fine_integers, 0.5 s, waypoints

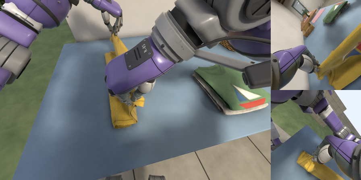R 338 12 125, 19 5 -98, -22 98 0, 0, tips 15 39 125, 22 50 126, 4 50 126, -13 47 122. L 696 93 124, 26 6 -96, -23 97 0, 0, tips 13 -40 125, 22 -50 126, 6 -49 126, -13 -47 121. Base. Head 0 52. Camera 206 0 325, 62 0 -79, 0 -100 0
33752,1208,12478,-3271,29306,361,0,1466,3895,12501,2181,5034,12568,435,4974,12565,-1259,4712,12206,69601,9303,12443,-3278,28521,458,0,1292,-3964,12525,2250,-5017,12566,561,-4915,12560,-1263,-4680,12144,0,0,0,-10,9071

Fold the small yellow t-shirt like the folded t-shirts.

32911,4874,15766,-3181,28416,482,21,1979,7625,10537,1827,2818,11506,496,3914,11996,-1258,4702,12204,68758,12933,15728,-3273,28396,439,0,2025,-7832,10502,1813,-2853,11521,533,-3851,12015,-1263,-4673,12144,-8,-20,0,-8,9075
